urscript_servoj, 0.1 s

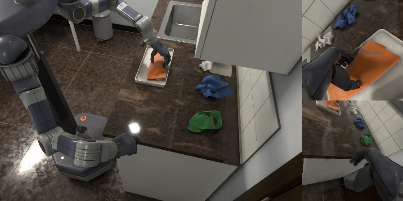R joints 46 48 -19 80 61 -108 -57, 506 -331 1003, 4 8 -100, 57 82 9, 49, tips 15 15 124, 24 79 125, 7 79 125, -10 40 66, -22 39 60. L joints 62 76 -91 100 57 -65 38, 519 254 948, -8 1 -100, -99 7 8, 56, tips 15 -11 125, 21 -82 126, 4 -82 126, -13 -83 122, -28 -84 109. Torso joints 604. Base. Camera 658 -655 1761, -11 61 -79, 97 23 3
servoj([0.7946, 0.8442, -0.3344, 1.3955, 1.0675, -1.8901, -0.9878]) # right
rq_move(124) # right
set_thumb([0.015, 0.015, 0.124]) # right
set_index([0.024, 0.079, 0.125]) # right
set_middle([0.007, 0.079, 0.125]) # right
set_ring([-0.010, 0.040, 0.066]) # right
set_little([-0.022, 0.039, 0.060]) # right
servoj([1.0837, 1.3303, -1.5912, 1.7519, 0.9934, -1.1351, 0.6657]) # left
rq_move(106) # left
set_thumb([0.015, -0.011, 0.125]) # left
set_index([0.021, -0.082, 0.126]) # left
set_middle([0.004, -0.082, 0.126]) # left
set_ring([-0.013, -0.083, 0.122]) # left
set_little([-0.028, -0.084, 0.109]) # left
set_torso([0.604])
set_base([0.000, 0.000, 0.0000])

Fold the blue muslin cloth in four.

rq_move(123) # right
set_little([-0.021, 0.039, 0.060]) # right
servoj([1.0934, 1.3267, -1.5915, 1.7591, 0.9890, -1.1289, 0.6649]) # left
rq_move(83) # left
set_thumb([0.015, -0.005, 0.125]) # left
set_index([0.021, -0.088, 0.126]) # left
set_middle([0.004, -0.088, 0.126]) # left
set_ring([-0.013, -0.089, 0.122]) # left
set_little([-0.027, -0.088, 0.109]) # left
set_base([0.000, 0.000, -0.0001])
